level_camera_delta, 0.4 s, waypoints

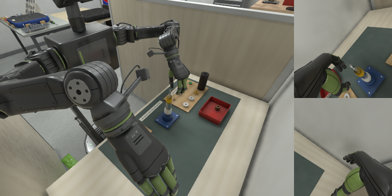R -2 335 131, 0 100 0, 77 0 -64, 96, tips 15 -12 123, 21 106 124, 4 106 125, -13 107 122, -28 104 102. L 125 444 540, 1 100 -2, -50 2 87, 38, tips 15 -21 124, 24 -74 125, 7 -73 125, -10 -41 61, -21 -40 55. Base. Camera 645, -2 68 73, 100 3 0

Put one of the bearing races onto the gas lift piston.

R501500501500500500500 L583616564500504500501t500500500i500500500m500500500r500500504l501501505 B500500500
